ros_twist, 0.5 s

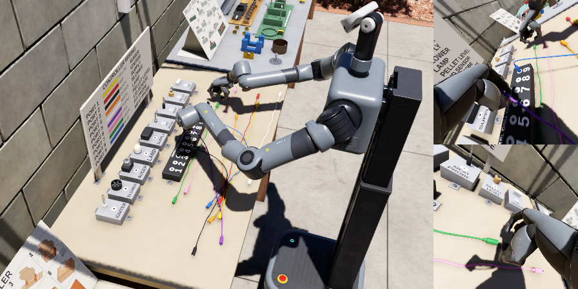R 633 -333 32, 2 1 -100, 96 -28 2, 10, tips 17 28 108, 26 65 109, 6 44 75, -13 40 66. L 666 -5 86, 6 -17 -98, -53 83 -17, 3, tips 17 -38 123, 24 -57 125, 6 -56 125, -14 -43 57. Base. Camera 111 1420 1361, 21 -72 -66, -95 -31 3

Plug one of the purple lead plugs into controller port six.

right_twist: {linear: {x: -0.004, y: 0.019, z: -0.045}, angular: {x: 0.00, y: 0.00, z: 0.00}}
right_gripper: {position: 0.010}
right_thumb: {thumb_x: 0.000, thumb_y: 0.000, thumb_z: 0.000}
right_index: {index_x: 0.000, index_y: 0.000, index_z: 0.000}
right_middle: {middle_x: 0.000, middle_y: 0.000, middle_z: 0.000}
right_ring: {ring_x: 0.000, ring_y: 0.000, ring_z: 0.000}
left_twist: {linear: {x: 0.003, y: 0.000, z: -0.012}, angular: {x: -0.02, y: 0.01, z: 0.02}}
left_gripper: {position: 0.000}
left_thumb: {thumb_x: 0.000, thumb_y: 0.000, thumb_z: 0.000}
left_index: {index_x: 0.000, index_y: 0.000, index_z: 0.000}
left_middle: {middle_x: 0.000, middle_y: 0.000, middle_z: 0.000}
left_ring: {ring_x: 0.000, ring_y: 0.000, ring_z: 0.000}
cmd_vel: {linear: {x: 0.000, y: 0.000}, angular: {z: 0.000}}
